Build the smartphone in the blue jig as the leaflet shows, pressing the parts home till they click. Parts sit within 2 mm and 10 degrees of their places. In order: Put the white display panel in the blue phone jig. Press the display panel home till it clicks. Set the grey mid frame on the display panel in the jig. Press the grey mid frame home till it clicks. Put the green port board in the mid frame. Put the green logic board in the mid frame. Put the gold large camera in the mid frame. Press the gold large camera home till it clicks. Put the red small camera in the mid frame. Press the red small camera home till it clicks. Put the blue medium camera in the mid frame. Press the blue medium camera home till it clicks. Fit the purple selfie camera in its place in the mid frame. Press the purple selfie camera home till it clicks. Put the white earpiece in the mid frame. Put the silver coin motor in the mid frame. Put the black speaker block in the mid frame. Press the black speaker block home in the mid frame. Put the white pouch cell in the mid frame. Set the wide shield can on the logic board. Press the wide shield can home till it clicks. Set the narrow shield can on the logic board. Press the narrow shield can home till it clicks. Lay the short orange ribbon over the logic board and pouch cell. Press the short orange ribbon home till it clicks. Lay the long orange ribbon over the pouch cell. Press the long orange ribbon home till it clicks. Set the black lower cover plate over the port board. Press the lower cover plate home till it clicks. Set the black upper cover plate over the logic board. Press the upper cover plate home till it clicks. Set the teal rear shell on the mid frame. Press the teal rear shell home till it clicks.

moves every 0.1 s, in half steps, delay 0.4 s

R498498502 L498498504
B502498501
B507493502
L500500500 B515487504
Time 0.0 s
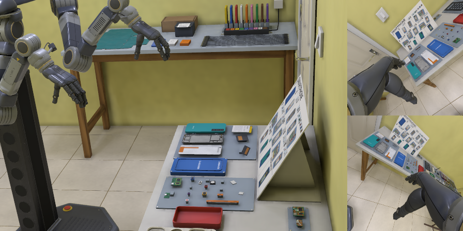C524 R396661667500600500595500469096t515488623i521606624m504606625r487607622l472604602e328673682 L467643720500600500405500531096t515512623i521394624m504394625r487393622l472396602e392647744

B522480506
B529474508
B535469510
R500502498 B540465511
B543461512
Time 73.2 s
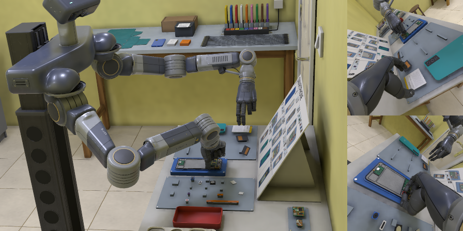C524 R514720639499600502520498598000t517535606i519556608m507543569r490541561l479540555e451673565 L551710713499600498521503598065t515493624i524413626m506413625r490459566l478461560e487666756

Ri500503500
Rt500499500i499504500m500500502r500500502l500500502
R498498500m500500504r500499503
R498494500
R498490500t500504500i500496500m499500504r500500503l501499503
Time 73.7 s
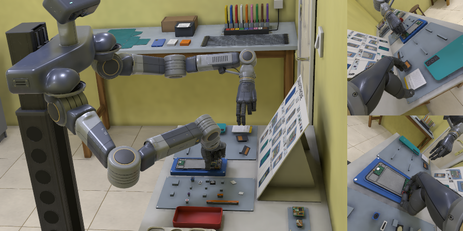C524 R513720639498600502521498598002t517533606i519557608m507543569r490541561l479540555e451674565 L551710713499600498521503598065t515493624i524413626m506413625r490459566l478461560e487666756

Rt500505500
Ri501495500r500500502
Ri501495500
Ri501495500
Rt500501500i500495500
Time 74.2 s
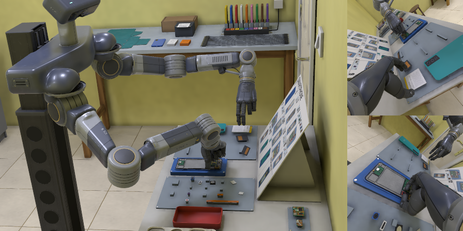C524 R514719639498600502521498598001t517535606i518559608m506543574r490540565l479540558e451673565 L551710713499600498521503598065t515493624i524413626m506413625r490459566l478461560e487666756

Rt500503500
R498504500500500498500t500504500
R498508500t500504500i500499499
R498510500498500498500t501502499i501497498m500500499r500500499l500500499
R500512498498500498500t501501498m500500497r500500497l500500498
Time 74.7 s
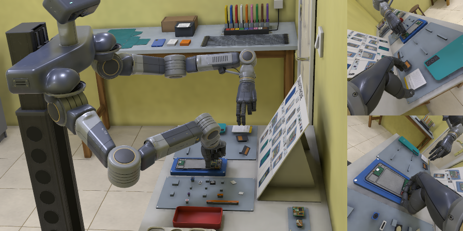C524 R514719639498600502521498598000t517539606i519552608m506543574r490540566l479539559e451673565 L551710713499600498521503598065t515493624i524413626m506413625r490459566l478461560e487666756

Rl500500497
Ri500497499m500500497r500500497
Rm500500497l500501498
Rr500501498
Rt501505498i501495498
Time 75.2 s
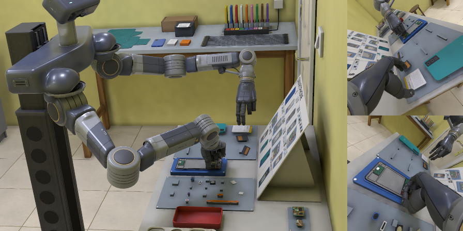C524 R514721639500600502521498598000t518540606i520552607m506543572r490540564l479539558e451674565 L551709713499600498521503598065t515493624i524413626m506413625r490459566l478461560e487666756

R498502496t502515492i503487492
R496496496t503519488i504483488m500501499r500501499l501500499
R488488488500498498500t502513492i502490492m500501500r500500501l501499500
R479480477t501501498i500502498m500500502r500500502l501499503
R463482461500496500500t500492501i499511501m500500505r500499505l500499504e465494471
R450492448500496500500t500491503i498511502m500500505r500499503e451498466
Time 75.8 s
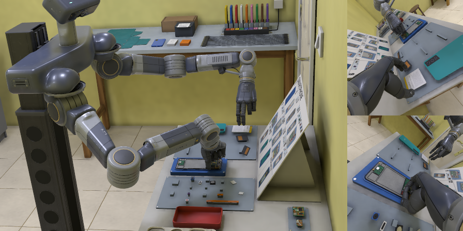C524 R514720639500600502521498598000t518540606i519550607m506543569r490541561l478540555e451674565 L551710713499600498521503598065t515493624i524413626m506413625r490459566l478461560e487666756

R448502444500496500500t499492502m500500502r500500502l500500502e443506468
R454508450500496500500m500500501r500500501
R467508467t500499499m500500501
R482506485500498502500i500501500
hold
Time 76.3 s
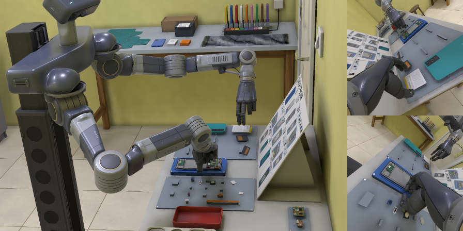C524 R504718628501600502518498598005t518533607i518561608m506544574r490540565l479539559e439674557 L551709713499600498521503598065t515493624i524413626m506413625r490459566l478461560e487666756

R498500498
hold
hold
hold
R498508502
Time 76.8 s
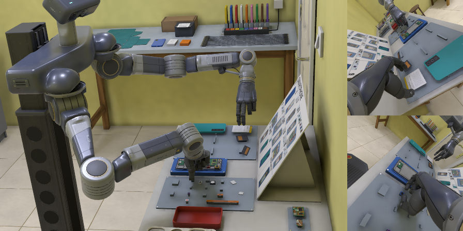C524 R499719623500600502517498599006t518532606i518562608m506544574r490540566l479539560e434675555 L551710713499600498521503598065t515493624i524413626m506413625r490459566l478461560e487666756

R498514502
R498514500
R498510500
R498506500
hold
hold
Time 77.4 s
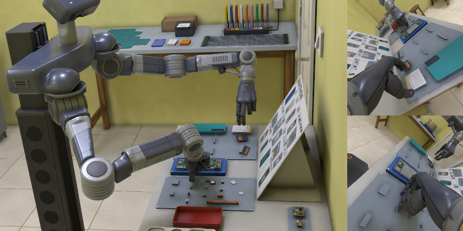C524 R499721623500600502517498599006t518532606i518563608m506544574r490540566l479539560e433676555 L551710713499600498521503598065t515493624i524413626m506413625r490459566l478461560e487666756

Rt500504500i500496500
Rt500505500i501495500
Ri501495500
Ri501495500
Rt500498500i500498499
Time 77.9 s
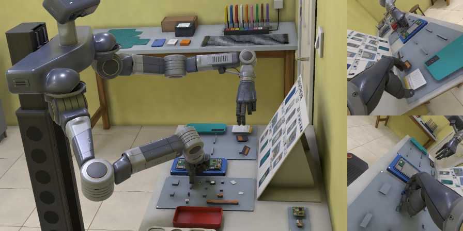C524 R499723623500600502517498599005t518532606i518562608m506544574r490540566l479539560e433677555 L551710712499600498521503598065t515493624i524413626m506413625r490459566l478461560e487666756

Rt500499499i500498498m500500497r500500498l500500498
Rt500501498i500497498r500500497
Rt500503498m500500497r500500497l501500497
Rt500503499m500500497r500500497
Rt500502499m500500497r500501498l500501498
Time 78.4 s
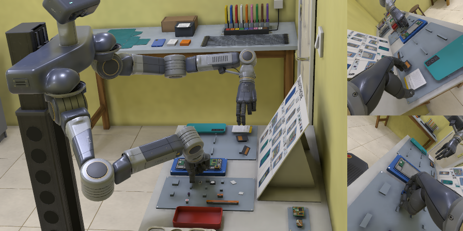C524 R499722623500600502517498599001t517534606i519557608m506544574r490540566l479539559e433677555 L551710713499600498521503598065t515493624i524413626m506413625r490459566l478461560e487666756

Rr500501498
R498498500
R498494500
R498488500
R502480504
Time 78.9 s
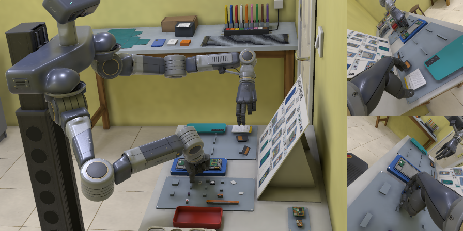C524 R499723623500600502517498599001t517534606i518557608m506544569r490541561l478540556e433677555 L551710712499600498521503598065t515493624i524413626m506413625r490459566l478461560e487666756

R510474510
R523476523e536482509
R539482535e549482518
R550494546e561488530
R556504550e565494540
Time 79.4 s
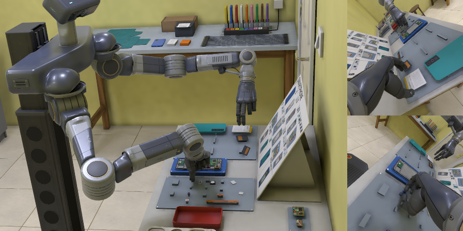C524 R500719624500600502517498599001t517534606i518557608m506544569r490541561l478540555e435675555 L551710712499600498521503598065t515493624i524413626m506413625r490459566l478461560e487666756

R550510546502502498500e553498538
R537510535
R519508519
R508506508500500500500
hold
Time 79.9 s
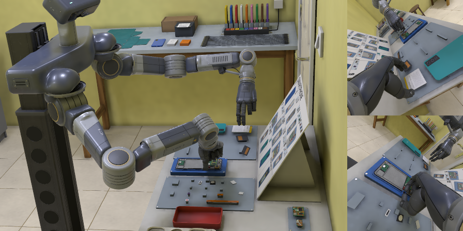C524 R514718636500600502517498598001t517534606i518557608m506544569r490541561l478540555e450672564 L551710713499600498521503598065t515493624i524413626m506413625r490459566l478461560e487666756

R498502500
hold
hold
hold
hold
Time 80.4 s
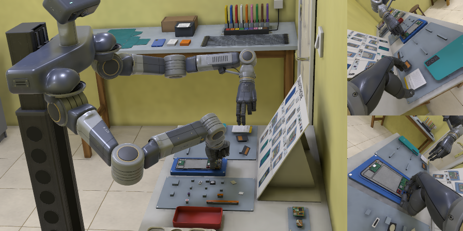C524 R517720638500600502517498598001t517534606i518557608m506544569r490541561l478540555e453672566 L551710713499600498521503598065t515493624i524413626m506413625r490459566l478461560e487666756

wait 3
R498500500500502502500
R498502500500502504500
hold
R498502500
R498502498
R498502498i500499499
Rt500501500i500499500
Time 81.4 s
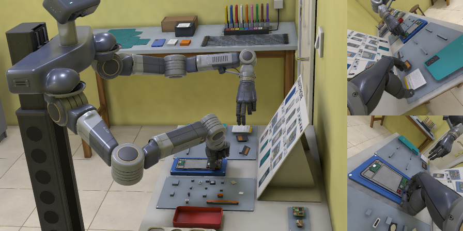C524 R517720638498600502518498598001t517534606i518557608m506544569r490541561l478540555e454673567 L551710713499600498521503598065t515493624i524413626m506413625r490459566l478461560e487666756

R498500500t500499500i500501500
Rt500497500i500502500
Rt500497500i500503500
Rt500499500i499504500m500500502r500500502l500500501
R498498500m500500504r500499503l500499503
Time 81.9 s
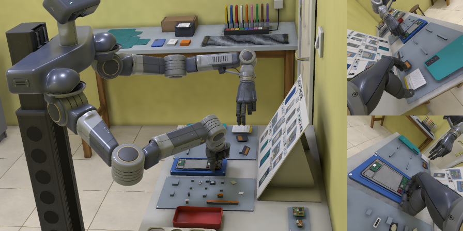C524 R517721638498600502518498598001t517534606i518557608m506544569r490541561l478540555e454673567 L551710713499600498521503598065t515493624i524413626m506413625r490459566l478461560e487666756

R498492500m500500502l501499503
R498488500t500504500i501495500m500500504r500500503l501499503
R498490500t500505500
Ri501495500
Ri500495500
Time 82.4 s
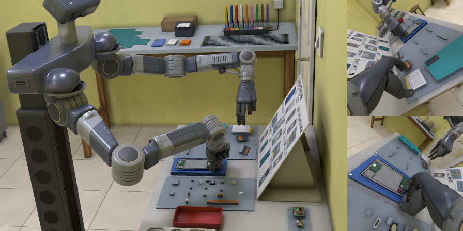C524 R517721638498600502518498598006t517532606i518562608m506544571r490540563l478540557e454673567 L551710713499600498521503598065t515493624i524413626m506413625r490459566l478461560e487666756

Ri500495500
Rt500501500i500495499
Rt500502500
Rt500504500
R498500500t500504500i500499500
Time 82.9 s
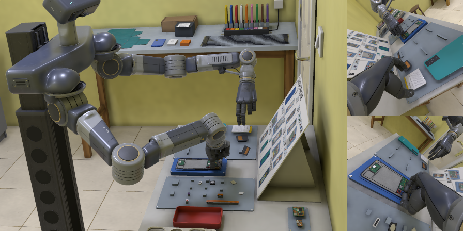C524 R517719638498600502518498598000t517537606i519555608m506544574r490540566l479539560e454672567 L551710713499600498521503598065t515493624i524413626m506413625r490459566l478461560e487666756

R498504500t500504500
R498508500498500498500t500501499i500498499m500500499
R496510500498500496500t501502498i501496498m500500497r500500498l500500498
R496510498500500496500r500500497
R496510498500500498500m500500497l500500497
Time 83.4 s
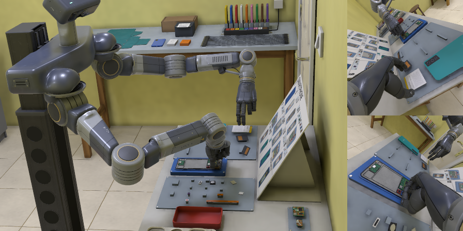C524 R517719638498600502518498598000t517540607i519552608m506544574r490540566l479539560e454673567 L551710713499600498521503598065t515493624i524413626m506413625r490459566l478461560e487666756

Rm500500497r500500497
Rl500501498
Rm500500498r499501498
Rt501505498i501495498
R496502498t502515492i502487492
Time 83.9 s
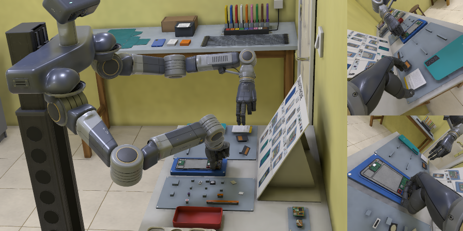C524 R517721639501600502519498598000t517540606i520551607m507544570r490540562l479539557e453673566 L551710713499600497521503598065t515493624i524413626m506413625r490459566l478461560e487666756

R496498496t503519488i503483488
R490488488t502513492i501488492m500500501r500500501
R483480475t501502498i500501498m500500504r500500502l501499502
R472480455t501494500i499509500m500500506l501499504e467492471
R460484435t500493501i498510501r500500502e451496462
R453492422r500500502l500500502e437502460
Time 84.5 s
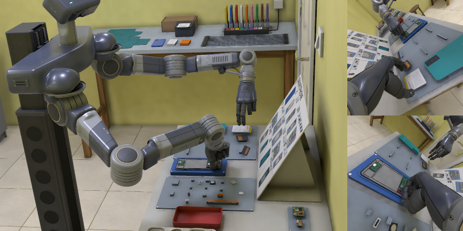C524 R517720638500600502518498598000t517541606i520550607m507544568r490541561l478540555e452673565 L551710713499600498521503598065t515493624i524413626m506413625r490459566l478461560e487666756

R451498416t500497501r500500502e433506464
R451504416r500500502e431510470
R451506418e431508474
R457508426500500500500r500499501e441504480
R464508441
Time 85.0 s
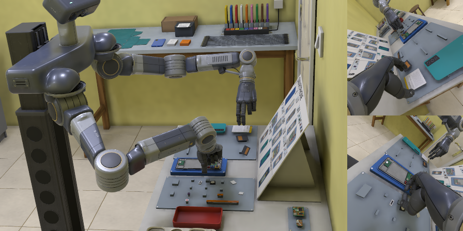C524 R508717622501600502519498598002t517534606i518560608m507544574r490541564l479539559e437673555 L551710713499600498521503598065t515493624i524413626m506413625r490459566l478461560e487666756

R475508463
R489506482
hold
R498500498
hold
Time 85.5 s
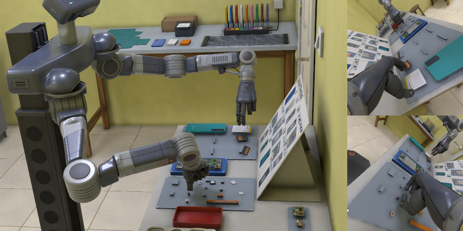C524 R496719602501600502519498598003t518534607i518560608m507544574r490540566l479539559e422675551 L551710712499600498521503598065t515493624i524413626m506413625r490459566l478461560e487666756

hold
hold
R498508502500498500500
R498516502
R498514502500498500500
R498510500
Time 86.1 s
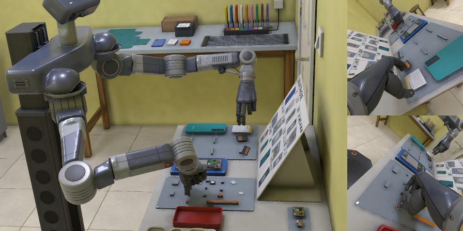C524 R496719601501600502519498598003t518534607i518560608m507544574r490540566l479539559e421675551 L551710712499600498521503598065t515493624i524413626m506413625r490459566l478461560e487666756

hold
hold
Rt500504500i500496500
Rt500505500
Ri501495500
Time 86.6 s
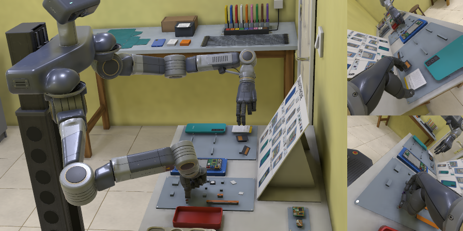C524 R495723601501600502517498599003t518534607i518560608m507544574r490540566l479539559e421677551 L551710712499600498521503598065t515493624i524413626m506413625r490459566l478461560e487666756

Ri501495500
Rt500497499i500499499
Rt500499498i500498498m500500498r500500498l500500499
Rt500500498i500499498m500500497r500500497l501500497
Rt500502499i500498499m500500497r500500497
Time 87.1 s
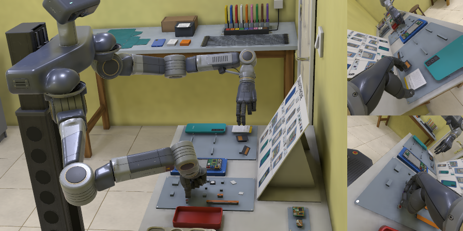C524 R495723601501600502517498598000t518538607i519556608m507544574r490540566l479539559e421677551 L551710712499600498521503598065t515493624i524413626m506413625r490459566l478461560e487666756

Ri500498500m500500497r500501498
Rm500500497r500501498l500501498
hold
hold
R498494502
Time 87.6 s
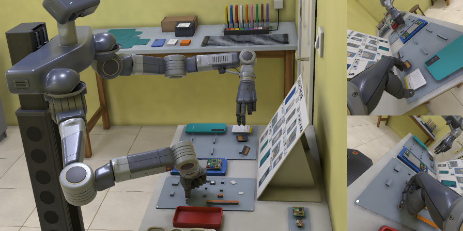C524 R495723601501600502517498598000t517536606i519555607m507544571r490540563l479539557e421677551 L551710712499600498521503598065t515493624i524413626m506413625r490459566l478461560e487666756

R498488502
R500480504500504500500
R502474508500510500500
R508476514500520500500e500488496
R513482522500530500500e500490496
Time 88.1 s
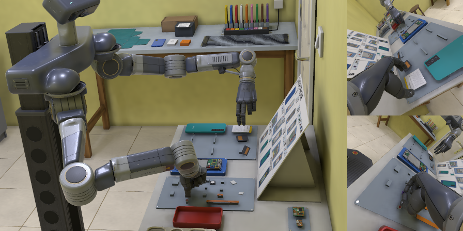C524 R495721601501600502517498598000t517536606i519554608m507544569r490541561l479540555e421677551 L551710712499600498521503598065t515493624i524413626m506413625r490459566l478461560e487666756

R519490533500536500500e504496500
R521496539500536500500e508500502
R523498541500536500500e512500502
R523500539500536500500e516500503
R521500539500536498500e520494503
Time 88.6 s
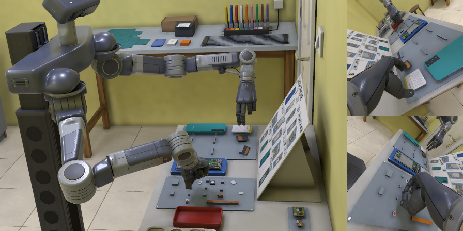C524 R499716606500600502538498592000t517536606i519554608m507544569r490541561l479540555e421674550 L551710712499600498521503598065t515493624i524413626m506413625r490459566l478461560e487666756

R521498541500538498500e524496505
R523498541500538500500e532498509
R523500539500536500500e536498511
R521498539500536500500
R521498539500538500500
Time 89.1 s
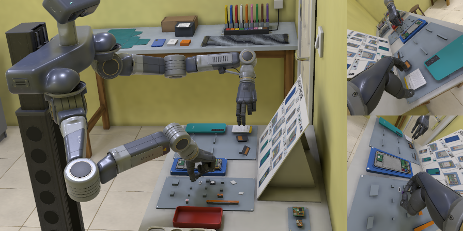C524 R505716617501600501567498574000t517536606i519554608m507544569r490541561l479540555e426673551 L551710712499600498521503598065t515493624i524413626m506413625r490459566l478461560e487666756

R521498539500538500500
R523498541500536498500
R523500541500536498500
R523500539500538500500e555508538
R523498539500538500500e557506542
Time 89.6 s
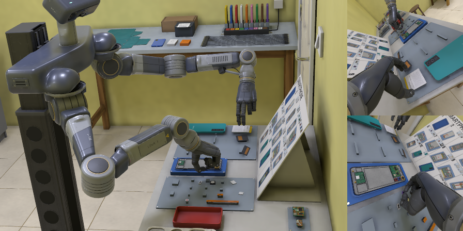C524 R512716628501600501589499546000t517536606i519554608m507544569r490541561l479540555e437674556 L551710712499600498521503598065t515493624i524413626m506413625r490459566l478461560e487666756

R521498539500538498500e554508548
R521504539500538498500e552508552
R521508537500536500500
R517510533500534500500
R513510524500530498500
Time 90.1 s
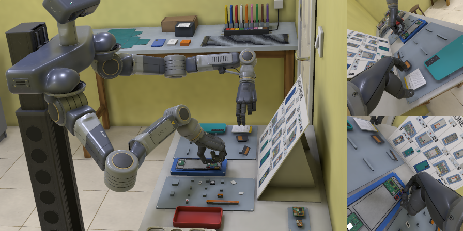C524 R519716639502600500599498513000t517536606i519554608m507544569r490541561l479540555e452677567 L551710713499600498521503598065t515493624i524413626m506413625r490459566l478461560e487666756

R506508514500520498500
R500506504500510500500t500502500i500498498m500500499
R498504500
hold
hold
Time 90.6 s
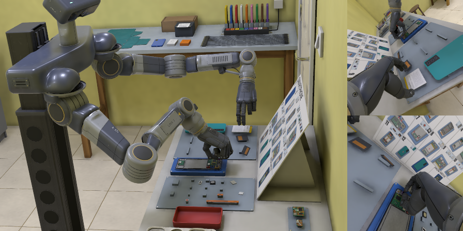C524 R523719646502600500599498484000t517536606i519554608m507544569r490541561l479540555e461679580 L551710713499600498521503598065t515493624i524413626m506413625r490459566l478461560e487666756

hold
hold
hold
hold
hold
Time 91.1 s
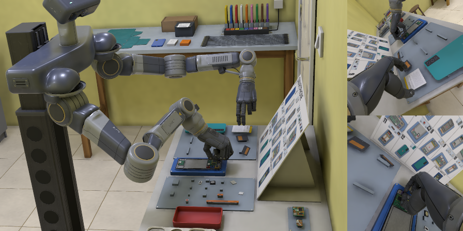C524 R523720646502600500599498483000t517536607i519554607m507544568r490541561l479540555e462679580 L551710713499600498521503598065t515493624i524413626m506413625r490459566l478461560e487666756

hold
R498500496502502500500
R498502494502504502500
R498504494
R498504498
hold
R498500500i500499500
R498500498t500501500
Rt500499500i500501500
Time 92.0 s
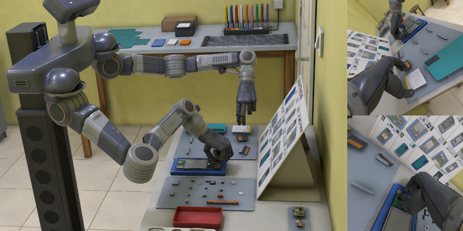C524 R523721646501600501598499481000t517536607i519554607m507544568r490541561l479540555e461680580 L551710713499600498521503598065t515493624i524413626m506413625r490459566l478461560e487666756

Rt500497500i500502500
R498500500t500497500i500503500
Rt500498500i499504500m500500501r500500501l500500501
R498498500m500500503r500500502l500500502
R498494500t500501500
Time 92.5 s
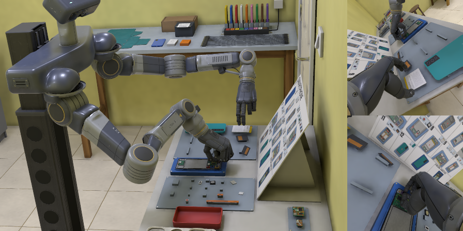C524 R523721645501600501598499481000t517535607i519555607m507544568r490541561l479540555e461680580 L551710713499600498521503598065t515493624i524413626m506413625r490459566l478461560e487666756

R498488500t500504500i500497501m499500505r500499504l501499504
Rt500505500
Ri500496501r500500502
Rt500503500i501495500m500500501
Ri501495500
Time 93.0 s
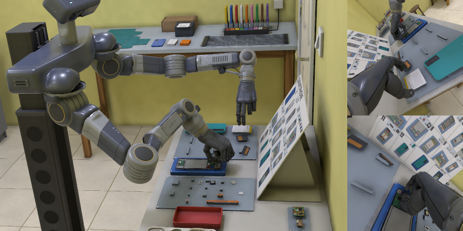C524 R523720646501600500598499481001t517535607i518558607m507544571r490540564l479540558e461680580 L551710713499600498521503598065t515493624i524413626m506413625r490459566l478461560e487666756

Rt500503500
Rt500504500i500498499
R496504500t500501499i500498498l500500499
R496508502t500502498i500496498m500500498r500500498l500500498
R496510504t501502498m500500497r500500497l500500497
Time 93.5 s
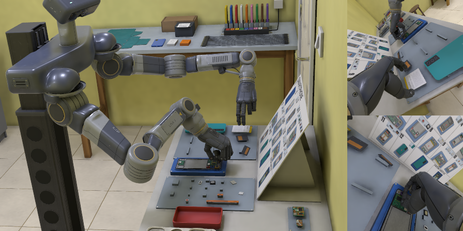C524 R523720646501600500598499481000t517540607i519552609m506543574r490540566l479539560e461680580 L551710713499600498521503598065t515493624i524413626m506413625r490459566l478461560e487666756

R496512504498500500500i501496498m500500497r500500497
R496512504m500500497r500500497l500500498
Rt501502500m500500497r500501498l500501498e502498502
Rr500501498
hold
R496510504t501504499i500495498
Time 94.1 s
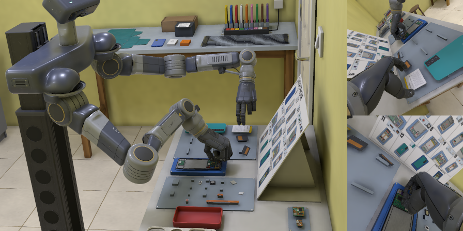C524 R523721646502600500598498481000t517540605i519551607m506543571r490540563l479539557e461680581 L551709712499600498521503598065t515493624i524413626m506413625r490459566l478461560e487666756

R496506504m500500501r500500501l501500501
R494500502t501503499i501495498
R488490494500500500500t501501500i500498499m500500502r500500502
R481482479500502500500t501498501i500503500m500500502r500500502l500499502
R468480453500506498500t500495501i499507500m500499503l500499503
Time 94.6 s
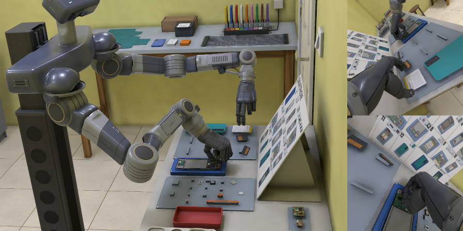C524 R523721646502600500598498481000t517540605i519551607m506543568r490541561l478540555e461680580 L551710712499600498521503598065t515493624i524413626m506413625r490459566l478461560e487666756

R454484428500508498500i499507500m500499503r500500502e454500444
R445492414500508500500t500497500m500500502r500500502e436502434
R443498410500508502500m500501502l500500501e424508437
R449506422500508502500r500499501e424510449
R458514439498508500500r500499501e435508464
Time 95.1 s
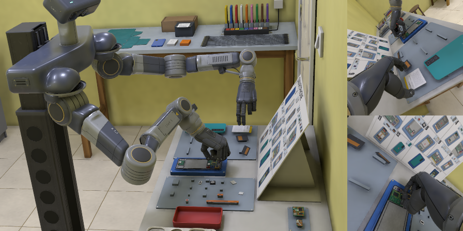C524 R518717639502600500598498478000t517537606i519556607m506543572r490541564l479539558e455680572 L551710713499600497521503598065t515493624i524413626m506413625r490459566l478461560e487666756

R475516463
R489514484500502500500
R496512494
R498510498
hold
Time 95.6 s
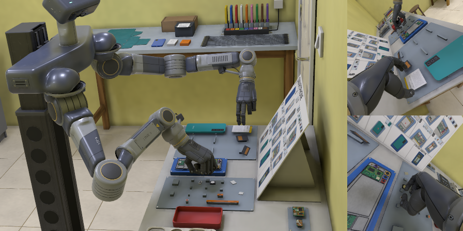C524 R505719618502600499596498471001t517535606i518559608m506543574r490540566l479539560e437682560 L551709712499600498521503598065t515493624i524413626m506413625r490459566l478461560e487666756

R498500500
hold
hold
hold
hold
